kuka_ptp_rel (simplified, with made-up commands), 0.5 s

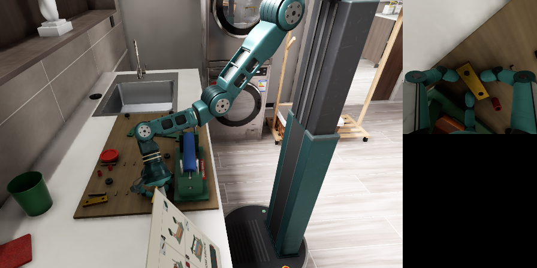R joints -18 34 50 40 -88 84, 511 215 10, 0 0 -100, 35 -94 0, 45, tips 0 -31 136, 26 15 137, -27 15 136. Torso joints 835. Base. Camera 409 816 672, -7 -83 -56, -100 10 -2

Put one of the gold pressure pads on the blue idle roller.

PTP_REL {A1 -0.01, A2 0.03, A3 -0.07, A4 0.00, A5 0.05, A6 -0.02}
GRIP(30.8)
SET_thumb({thumb_x 0.0, thumb_y 4.9, thumb_z 0.0})
SET_index({index_x -0.5, index_y 0.4, index_z -0.8})
SET_middle({middle_x 4.4, middle_y -2.6, middle_z 0.0})
